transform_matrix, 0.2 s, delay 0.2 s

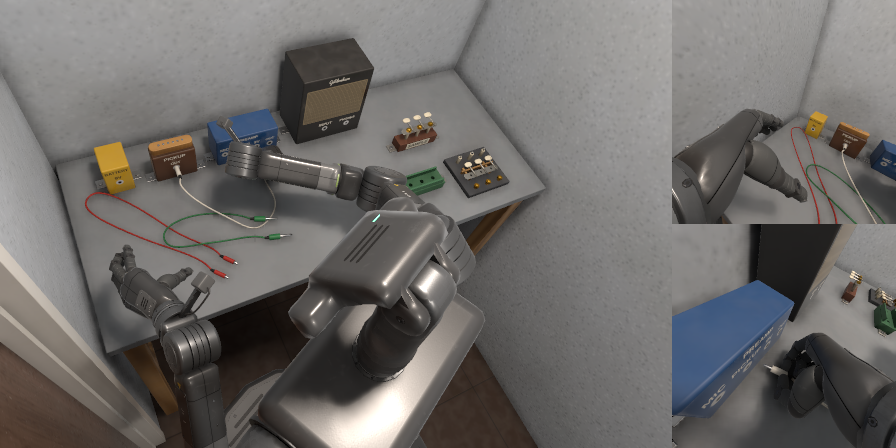R 503 -371 823, 31 -5 -95, -25 -97 -3, 0, tips 18 36 106, 20 55 108, 7 43 68, -10 40 61, -21 40 55. L 424 14 977, 48 -63 -60, -87 -44 -23, 96, tips 15 12 123, 21 -106 124, 4 -106 125, -13 -107 122, -28 -104 102. Base. Camera 13 231 1854, 20 -50 -85, -79 -59 16
right matrix: 0.916 -0.248 0.315 0.503 -0.246 -0.968 -0.047 -0.371 0.316 -0.034 -0.948 0.823; gripper: 0.000; thumb: 0.018 0.036 0.106; index: 0.020 0.055 0.108; middle: 0.007 0.043 0.068; ring: -0.010 0.040 0.061; little: -0.021 0.040 0.055
left matrix: 0.121 -0.866 0.484 0.424 -0.636 -0.442 -0.632 0.014 0.762 -0.232 -0.605 0.977; gripper: 0.096; thumb: 0.015 0.012 0.123; index: 0.021 -0.106 0.124; middle: 0.004 -0.106 0.125; ring: -0.013 -0.107 0.122; little: -0.028 -0.104 0.102
base: 0.000 0.000 0.000

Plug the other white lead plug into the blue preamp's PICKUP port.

right matrix: 0.842 -0.329 0.429 0.493 -0.451 -0.864 0.223 -0.349 0.297 -0.381 -0.876 0.844; thumb: 0.018 0.042 0.102; index: 0.020 0.049 0.104; middle: 0.007 0.043 0.064; ring: -0.010 0.041 0.057; little: -0.021 0.041 0.051
left matrix: 0.121 -0.866 0.485 0.423 -0.636 -0.442 -0.632 0.014 0.762 -0.232 -0.605 0.976
